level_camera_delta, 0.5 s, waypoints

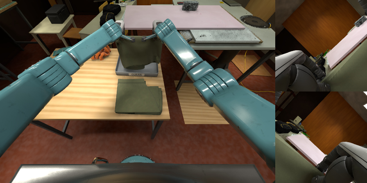R 99 340 634, 1 87 49, 1 -49 87, 4, tips 14 31 124, 21 49 125, 9 52 127. L -89 342 633, 1 87 49, -1 49 -87, 2, tips 15 -35 124, 21 -52 125, 4 -52 126. Base. Head 0 55. Camera 1353, 0 82 57, 100 0 0

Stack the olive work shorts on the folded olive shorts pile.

R499567376509500500496t505535485i497476487m496486492 L499566377509500500498t504465484i498522489m501514492 E500500
